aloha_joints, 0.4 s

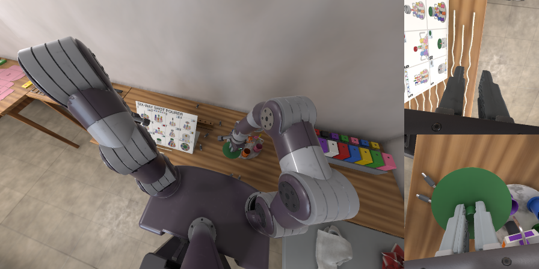R joints -24 12 55 93 1 19 82, 352 -59 200, 0 1 -100, 87 50 0, 14. L joints 53 9 16 126 1 29 32, 232 416 327, 0 0 -100, -100 8 0, 22. Torso joints 879. Base. Camera 5 21 918, 47 14 -87, 29 -96 0
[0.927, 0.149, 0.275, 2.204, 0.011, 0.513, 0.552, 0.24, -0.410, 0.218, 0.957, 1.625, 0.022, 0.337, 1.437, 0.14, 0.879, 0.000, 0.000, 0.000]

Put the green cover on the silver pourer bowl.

[0.927, 0.148, 0.275, 2.205, 0.010, 0.512, 0.553, 0.24, -0.223, 0.133, 0.815, 1.620, 0.000, 0.572, 1.271, 0.00, 0.879, 0.000, 0.000, 0.000]
